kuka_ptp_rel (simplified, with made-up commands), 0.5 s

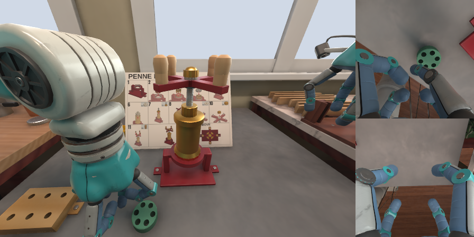R joints 84 82 -83 124 -83 78 13, 377 -316 211, -1 -1 -100, -70 -72 1, 67, tips 0 -40 123, 40 0 123, 0 40 123, -41 0 123. L joints 69 36 -84 126 -111 84 103, 284 100 78, -2 1 -100, 100 -2 -2, 6, tips 0 0 123, 20 0 91, 0 -19 91, -19 0 91. Torso joints 447. Base. Head 0 28. Camera 168 0 308, 88 0 -47, 0 -100 0

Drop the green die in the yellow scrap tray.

R: PTP_REL {A1 -0.09, A2 -0.06, A3 -0.05, A4 -0.03, A5 -0.10, A6 -0.08, A7 0.01}
R: GRIP(67.5)
L: PTP_REL {A1 -0.21, A2 -4.72, A3 -1.82, A4 -5.06, A5 -1.52, A6 -1.30, A7 0.13}
L: GRIP(6.3)
L: SET_ring({ring_x 0.1, ring_y 0.0, ring_z 1.1})
